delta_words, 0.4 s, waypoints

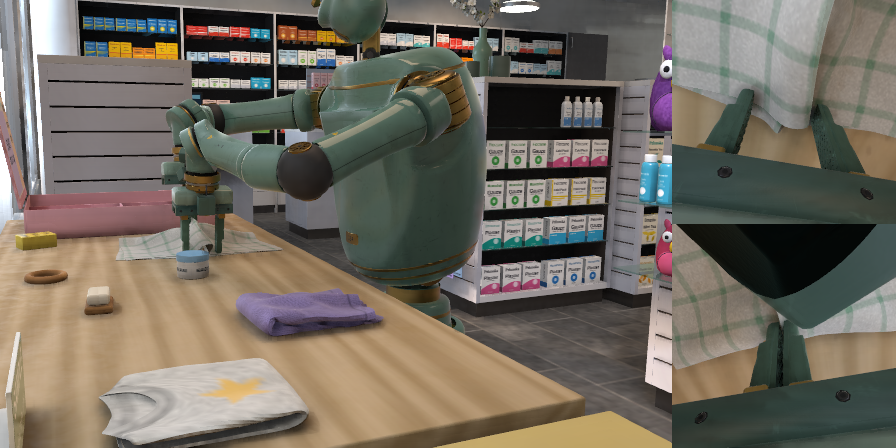R -313 208 1433, 3 100 -8, -93 0 -37, 2. L -265 250 1311, -5 99 12, 92 0 39, 53. Base. Camera 267, 0 15 99, 100 -1 0

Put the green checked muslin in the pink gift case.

R right 0 tipaway 0 close 2 L down 4 tipaway 0 close 3 B500500500
